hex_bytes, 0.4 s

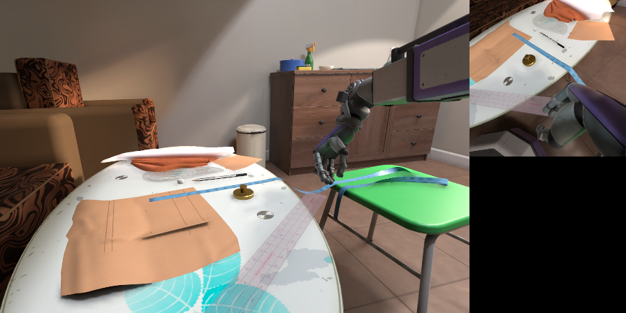R 236 226 585, -6 67 -74, -66 53 53, 25, tips 15 27 122, 21 67 123, 4 68 123, -12 68 120, -28 70 108. Camera 733, -1 29 96, 100 2 0

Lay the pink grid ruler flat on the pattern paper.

79288F7B9913BDCC79B9C800800800800800800800800800800800800800800800
